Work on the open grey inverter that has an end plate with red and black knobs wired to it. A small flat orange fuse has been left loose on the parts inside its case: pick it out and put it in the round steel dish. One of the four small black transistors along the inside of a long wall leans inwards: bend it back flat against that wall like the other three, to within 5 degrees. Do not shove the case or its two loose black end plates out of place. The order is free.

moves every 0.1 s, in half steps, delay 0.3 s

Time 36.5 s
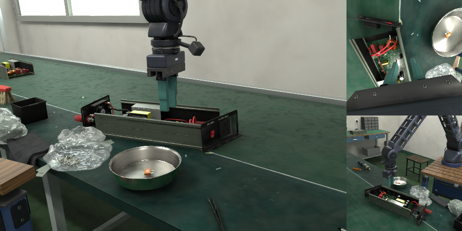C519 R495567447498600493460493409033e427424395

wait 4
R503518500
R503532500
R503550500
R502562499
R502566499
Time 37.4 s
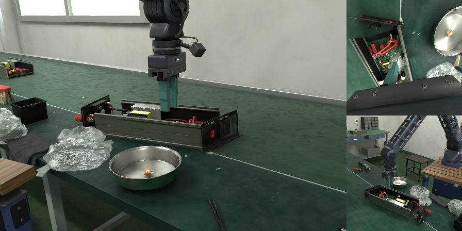C519 R495568447497600494459493409033e427425395

R503562500
R501552502e510516510
R501542502e505510507
R500526500e501502502
R500516497500500500495e499494496
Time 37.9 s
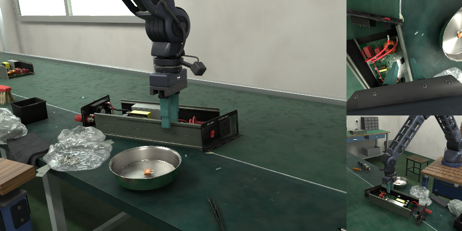C519 R495579447497600494459493409033e431430398

R499508496e496488491
R498506494500500500489e496486491
R498504494e495486489
R500504493500500500490e495486489
R500504493498500501493
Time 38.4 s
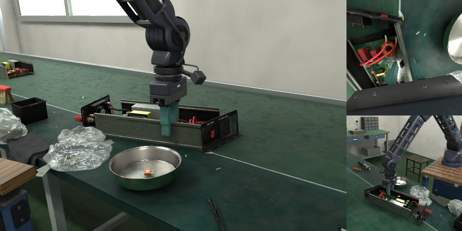C519 R495583447497600494459493409027e432433399

R500506497
hold
hold
R500504500500500500494
hold
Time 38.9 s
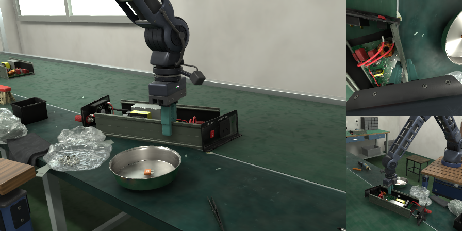C519 R494583445497600494459493409016e432432399

hold
hold
hold
hold
hold
hold
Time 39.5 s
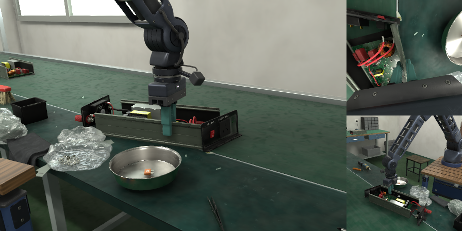C519 R494583445498600495459494409012e432432399

R502504499497500502516
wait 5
R501496502
R501482502
R502460503
R502438503
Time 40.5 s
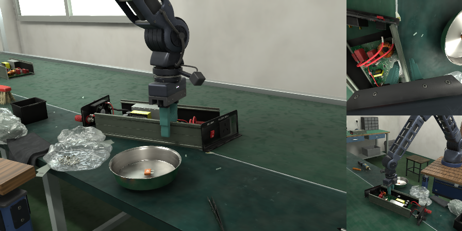C519 R494583445497600494459493409028e432432399

R505418507500500500540e467444464
R508406514500500500540e463444465
R511406522500500500540e464450469
R515414528500500500540e470458475
R515430528500500500519e478468479
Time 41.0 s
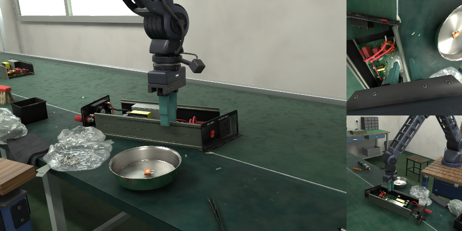C519 R494575445497600493459493409028e429427396

R512448524e483476483
R509468516e488482486
R505484511e490484490
Re493488490
hold
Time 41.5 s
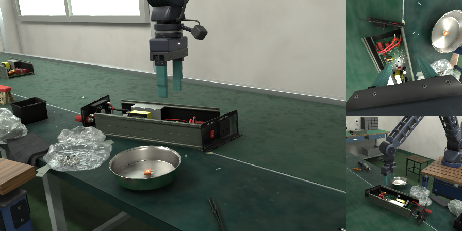C519 R496558450497600494459493409070e425422393

hold
hold
hold
hold
hold
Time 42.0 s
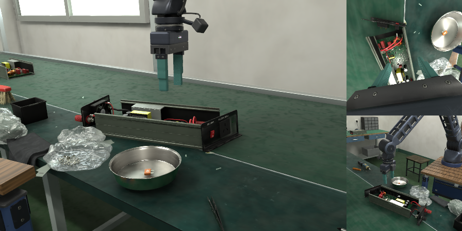C519 R497556451497600494459493409070e424421393

hold
hold
hold
hold
hold
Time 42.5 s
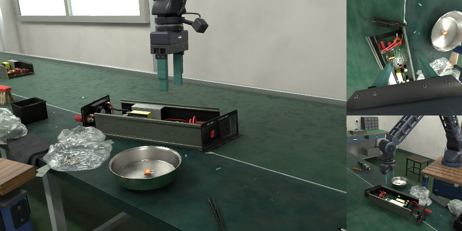C519 R497556451497600494459493409070e424421393

done
